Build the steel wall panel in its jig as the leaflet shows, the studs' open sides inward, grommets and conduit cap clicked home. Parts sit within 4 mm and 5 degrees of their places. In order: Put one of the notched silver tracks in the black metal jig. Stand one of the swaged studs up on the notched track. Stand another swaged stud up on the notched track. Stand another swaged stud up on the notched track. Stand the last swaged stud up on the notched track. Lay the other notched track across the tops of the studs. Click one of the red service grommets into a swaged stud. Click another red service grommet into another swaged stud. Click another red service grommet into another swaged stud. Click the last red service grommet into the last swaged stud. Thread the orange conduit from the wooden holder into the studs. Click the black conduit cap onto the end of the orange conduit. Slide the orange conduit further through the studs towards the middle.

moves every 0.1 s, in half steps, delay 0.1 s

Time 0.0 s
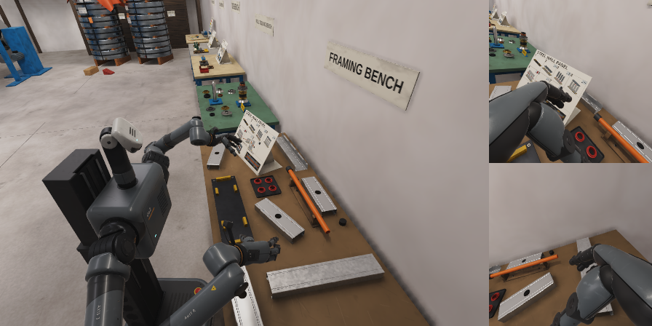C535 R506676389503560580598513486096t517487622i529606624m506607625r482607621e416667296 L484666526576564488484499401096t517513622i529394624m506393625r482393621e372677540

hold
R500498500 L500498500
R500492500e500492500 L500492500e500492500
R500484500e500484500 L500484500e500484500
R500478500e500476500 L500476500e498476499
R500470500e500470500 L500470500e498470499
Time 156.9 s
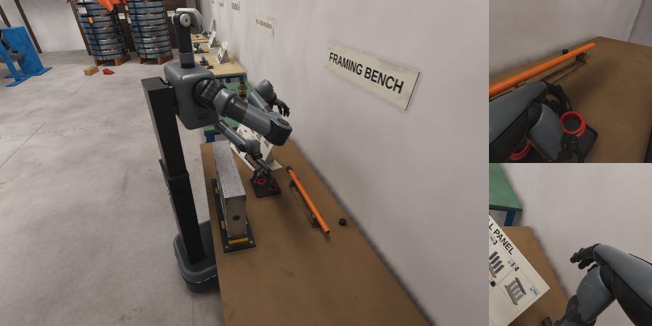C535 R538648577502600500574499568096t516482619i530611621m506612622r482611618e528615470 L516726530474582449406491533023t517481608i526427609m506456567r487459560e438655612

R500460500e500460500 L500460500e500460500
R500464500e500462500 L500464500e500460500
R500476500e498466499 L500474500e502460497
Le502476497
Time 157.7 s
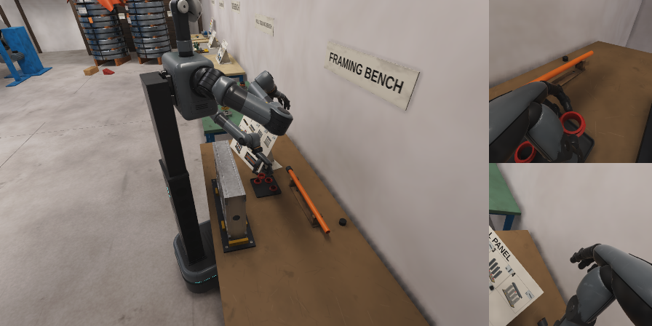C535 R538639577502600500574499568096t516482619i530611621m506612622r482611618e528604470 L516717530474582449406491533023t517481608i526427609m506456567r487459560e438643612

hold
Rt501501500i500499500m500491501r500497501
Rt501503502i500497502m500460494r502475502
R500498500t500504502i499496502m500440473r505440484
Rt500504502i500496502m500447457r505436458
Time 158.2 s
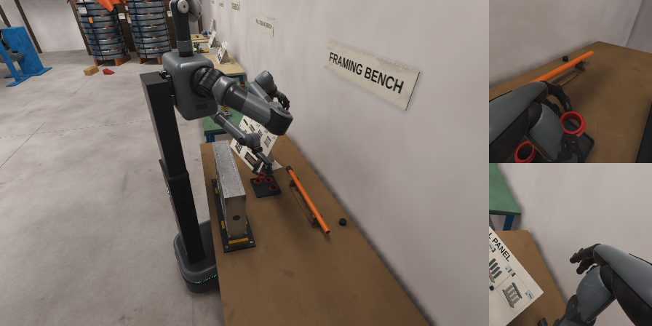C535 R538639577502600500574499568096t517483620i529610622m506585621r483595621e528603470 L516717530474582449406491533023t517481608i526427609m506456567r487459560e438644612

Ri500497501r503458452 Lt502498500
Rt500502501
Rm500498493
Rm500499494r500499494
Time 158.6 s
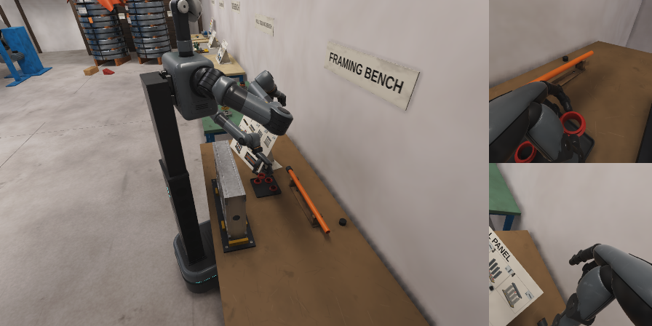C535 R538639577502600500574499568072t517487622i529606623m506545580r487540572e528603470 L516717530474582449406491533023t518481608i526427609m506456567r487459560e438644612

R505504496501498503500t500504501i499491502r500500495 L499498502501500498500
R515516481500494509500t500509502i499485502 L497496505506506497500
R527530467500490516500t500511501i499484498 L495492509515514494500
R535544458501486523500t500512500i499488494 L493490512519520490500
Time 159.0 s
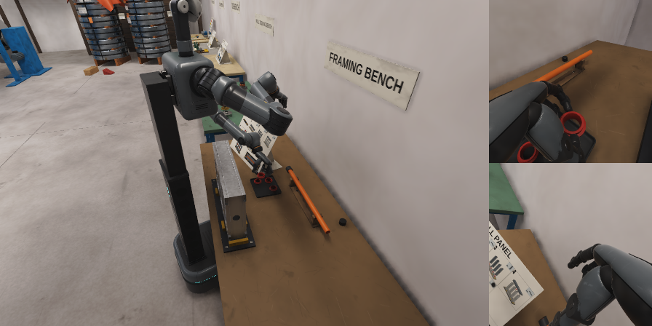C535 R540641574497600500572502570059t517493623i528594625m506544575r487540567e527603467 L515716531474584453407491536023t518481608i526427609m506456567r487459560e438643613

R539554455501486528500t500511496i500490488 L495488513520522488500
R537560459500488530500t500512489i500491487 L496490511518518492500
R529566464499488531500t500512485i500496493 L495492509515514494500
R524576465500486532500t500508490 L497496505506508497500
